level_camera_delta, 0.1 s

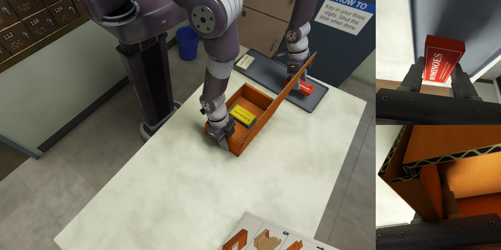R 140 696 321, 31 91 -28, 67 0 75, 17. L 471 649 587, 35 88 -32, 66 0 75, 49. Base. Camera 1519, -1 86 51, 100 1 0

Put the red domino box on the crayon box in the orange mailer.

R501501500499500499493 L498497500500500500496 B500500500
